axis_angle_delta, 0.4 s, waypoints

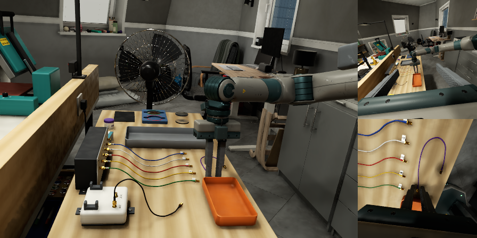R 635 -332 16, -3 12 -99, -97 -25 0, 20. L 503 126 424, 18 -94 -28, -98 -19 2, 128. Camera 734 451 442, 2 -95 -31, -100 -5 8

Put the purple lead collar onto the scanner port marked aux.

right position: -0.2 0.2 -0.4; rotation: 0.94 0.28 0.21 4.3
left rotation: -0.46 -0.87 -0.15 0.1
